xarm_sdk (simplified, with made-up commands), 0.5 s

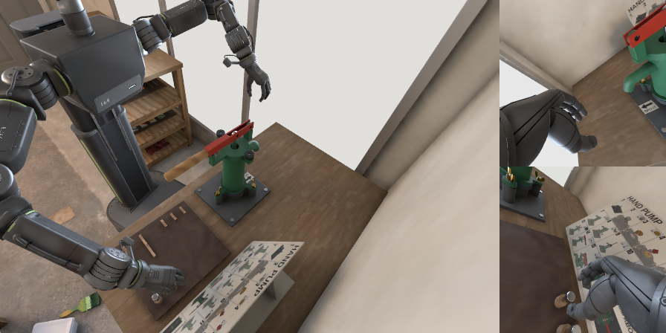R 612 -362 92, 0 0 -100, 84 54 0, 40, tips 13 13 105, 20 66 106, 5 65 105, -8 34 55, -18 33 50. L 523 280 310, 0 0 -100, -100 0 0, 35, tips 12 -16 105, 18 -63 105, 3 -63 105, -10 -63 102, -23 -64 91. Base. Camera 855 -434 839, -26 58 -77, 87 49 7
right.set_servo_cartesian([611.9, -361.7, 92.2, -180.0, -0.3, 122.7])
right.set_gripper_position(424)
right.move_thumb(12.8, 12.8, 104.8)
right.move_index(20.2, 65.7, 105.8)
right.move_middle(5.3, 65.5, 105.2)
right.move_ring(-8.0, 34.3, 55.1)
right.move_little(-17.8, 32.6, 49.7)
left.set_servo_cartesian([523.0, 279.6, 310.0, 179.8, 0.0, -90.1])
left.set_gripper_position(366)
left.move_thumb(12.1, -15.5, 104.5)
left.move_index(17.9, -62.8, 105.1)
left.move_middle(3.4, -62.7, 104.9)
left.move_ring(-10.3, -62.9, 102.1)
left.move_little(-22.5, -64.2, 91.2)
base.move(0.0, 0.0, 0.0)

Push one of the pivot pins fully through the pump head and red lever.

right.set_servo_cartesian([612.0, -363.0, 82.6, -180.0, 0.2, 122.9])
right.set_gripper_position(429)
right.move_thumb(12.1, 12.2, 104.8)
right.move_index(20.2, 65.2, 105.9)
right.move_ring(-8.0, 34.3, 55.2)
right.move_little(-18.1, 32.4, 49.6)
left.set_servo_cartesian([522.6, 279.0, 309.9, 179.8, 0.0, -90.1])
left.set_gripper_position(370)
left.move_thumb(12.3, -15.8, 104.1)
left.move_index(17.9, -62.5, 105.6)
left.move_middle(2.9, -62.7, 104.9)
left.move_ring(-10.2, -62.6, 101.3)
left.move_little(-22.6, -64.4, 91.2)
base.move(0.3, 0.2, 0.0)
